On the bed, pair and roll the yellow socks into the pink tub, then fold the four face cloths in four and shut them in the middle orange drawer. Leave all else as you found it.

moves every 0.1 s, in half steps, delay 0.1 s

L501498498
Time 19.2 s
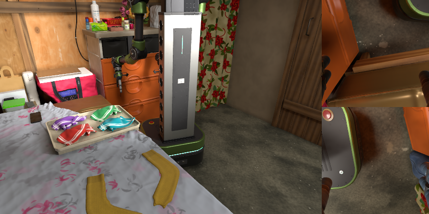C525 R500661737500600500471500596126t500425646i512574647m488574647e555576699 L407661706500600500529500404126t500575645i512426647m488426647e456577662

R501500498 E508498
E529492
E560483
E594473
E623464
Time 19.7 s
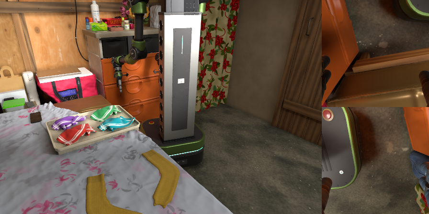C525 R500661737500600500471500596126t500425646i512574647m488574647e555576699 L407661706500600500529500404126t500575645i512426647m488426647e456577662

E644458
E654455
E653456
R502498499 E640460
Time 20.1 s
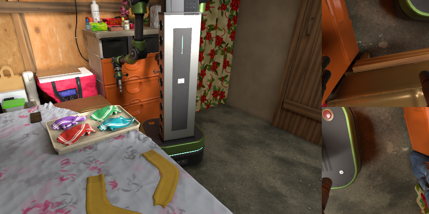C525 R500661737500600500471500596126t500425646i512574647m488574647e555576699 L407661706500600500529500404126t500575645i512426647m488426647e456577662

E617466
E586475
hold
hold
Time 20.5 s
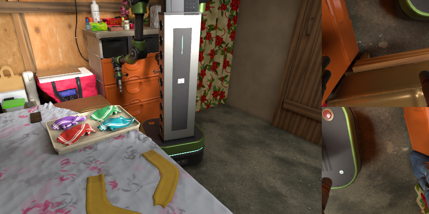C525 R500661737500600500471500596126t500425646i512574647m488574647e555576699 L407661706500600500529500404126t500575645i512426647m488426647e456577662

hold
hold
hold
hold
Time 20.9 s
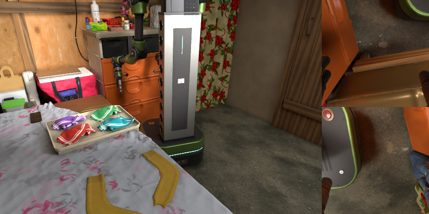C525 R500661737500600500471500596126t500425646i512574647m488574647e555576699 L407661706500600500529500404126t500575645i512426647m488426647e456577662

hold
E498501
E485503
E460508
E428514
E397521
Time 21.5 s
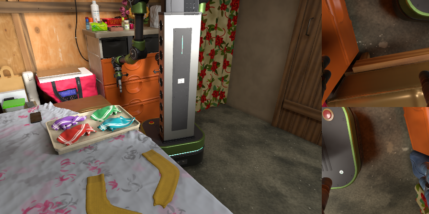C525 R500661737500600500471500596126t500425646i512574647m488574647e555576699 L407661706500600500529500404126t500575645i512426647m488426647e456577662

E370526
E351530
E340532
E338532
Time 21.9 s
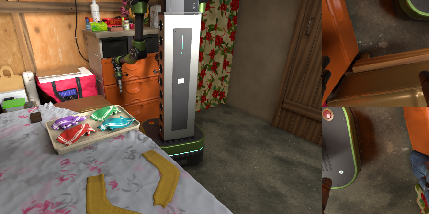C525 R500661737500600500471500596126t500425646i512574647m488574647e555576699 L407661706500600500529500404126t500575645i512426647m488426647e456577662

E346531
E363528
E388523
E419516
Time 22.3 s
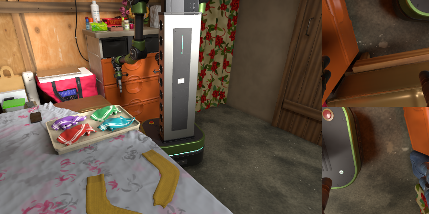C525 R500661737500600500471500596126t500425646i512574647m488574647e555576699 L407661706500600500529500404126t500575645i512426647m488426647e456577662

hold
hold
hold
hold
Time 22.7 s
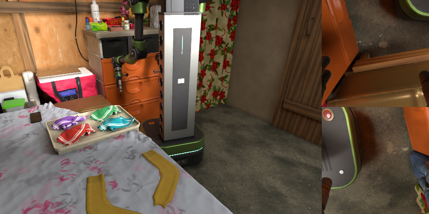C525 R500661737500600500471500596126t500425646i512574647m488574647e555576699 L407661706500600500529500404126t500575645i512426647m488426647e456577662

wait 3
B500500502
B500500511
B500500526
B500500543
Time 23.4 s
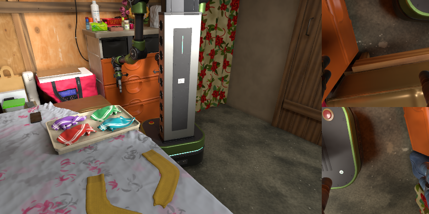C525 R499661736500600500469500595126t500425646i512574647m488574647e553576700 L406661703500600500531500405126t500575645i512426647m488426647e456577659

B500500556
B500500565
B500500568
B500500565
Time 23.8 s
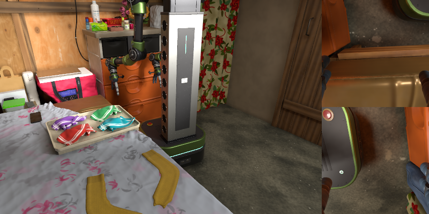C525 R485661732500600500454500589126t500425646i512574647m488574647e544576705 L399661684500600500546500411126t500575645i512426647m488426647e456577648

B500500557
B500500544
B500500528
hold
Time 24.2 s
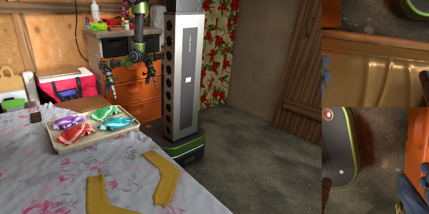C525 R473661726500600500441500581126t500425646i512574647m488574647e537576708 L396661665500600500559500419126t500575645i512426647m488426647e457577640

B500500503
B500500502
B500500504
B500500506
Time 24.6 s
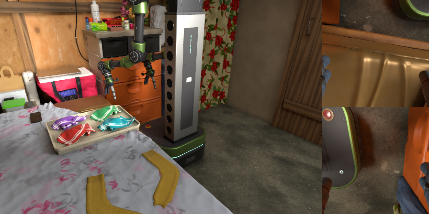C525 R472661725500600500440500580126t500425646i512574647m488574647e537576709 L396661663500600500560500420126t500575645i512426647m488426647e457577639

B500500508
B500500509
B500500511
B500500512
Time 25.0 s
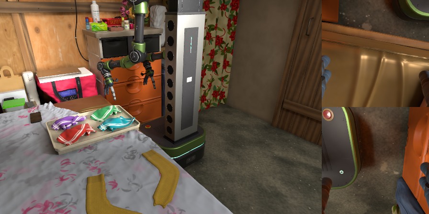C525 R471661724500600500438500578126t500425646i512574647m488574647e535576709 L396661660500600500562500422126t500575645i512426647m488426647e458577637

B500500513
B500500514
B500500516
B500500517
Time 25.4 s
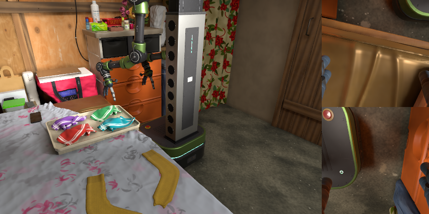C525 R468661722500600500435500576126t500425646i512574647m488574647e533576710 L396661655500600500565500424126t500575645i512426647m488426647e458577635

B500500517
B500500518
B500500518
B500500518
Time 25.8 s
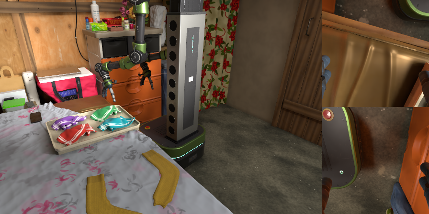C525 R464661719500600500431500572126t500425646i512574647m488574647e530576710 L396661649500600500569500428126t500575645i512426647m488426647e459577632

B500500518
B500500518
B500500517
B500500517
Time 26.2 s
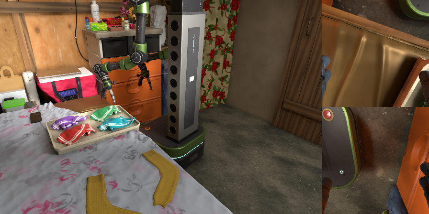C525 R461661716500600500427500568126t500425646i512574647m488574647e527576711 L396661643500600500573500432126t500575645i512426647m488426647e461577629

B500500516
B500500515
B500500514
B500500514
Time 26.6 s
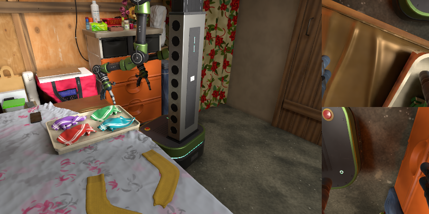C525 R458661714500600500424500565126t500425646i512574647m488574647e524576711 L397661637500600500576500435126t500575645i512426647m488426647e462577626

B500500512
B500500510
B500500509
B500500508
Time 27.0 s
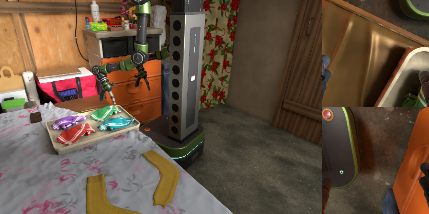C525 R456661712500600500422500562126t500425646i512574647m488574647e523576711 L397661633500600500578500438126t500575645i512426647m488426647e463577624

B500500506
B500500504
hold
hold
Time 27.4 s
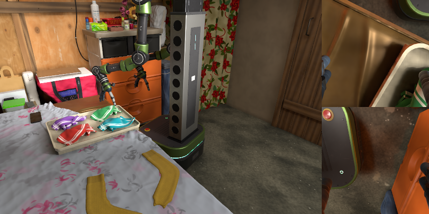C525 R455661711500600500421500561126t500425646i512574647m488574647e522576711 L398661631500600500579500439126t500575645i512426647m488426647e463577624

hold
B500500501
B500500502
B500500503
B500500503
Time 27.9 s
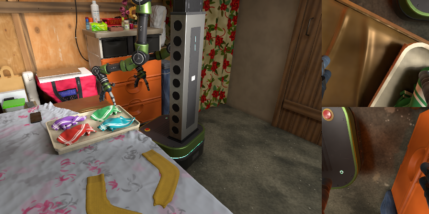C525 R455661710500600500421500561126t500425646i512574647m488574647e522576712 L398661630500600500579500439126t500575645i512426647m488426647e463577623

B500500504
B500500504
B500500505
B500500505
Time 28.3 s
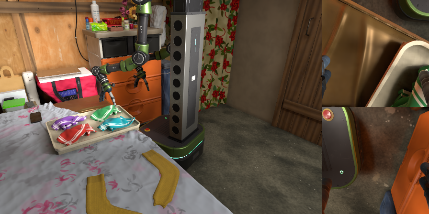C525 R454661710500600500420500560126t500425646i512574647m488574647e521576712 L398661629500600500580500440126t500575645i512426647m488426647e464577623

B500500506
B500500506
B500500506
B500500507
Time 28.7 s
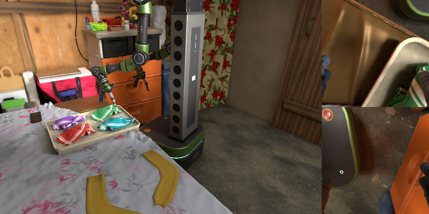C525 R453661708500600500419500558126t500425646i512574647m488574647e520576712 L399661627500600500581500442126t500575645i512426647m488426647e464577622

B500500508
B500500508
B500500508
B500500508
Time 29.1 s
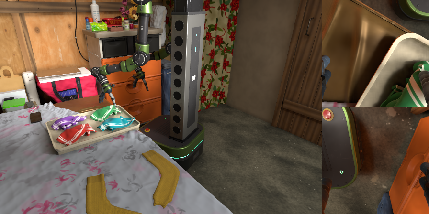C525 R452661707500600500417500556126t500425646i512574647m488574647e518576712 L399661624500600500583500444126t500575645i512426647m488426647e465577620

B500500509
B500500509
B500500509
B500500509
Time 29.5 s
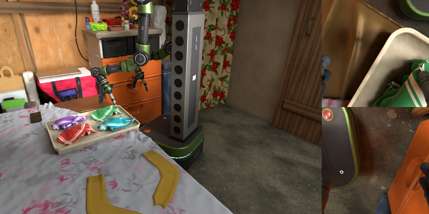C525 R451661705500600500416500554126t500425646i512574647m488574647e517576712 L400661621500600500584500446126t500575645i512426647m488426647e466577619

B500500509
B500500509
B500500509
B500500509
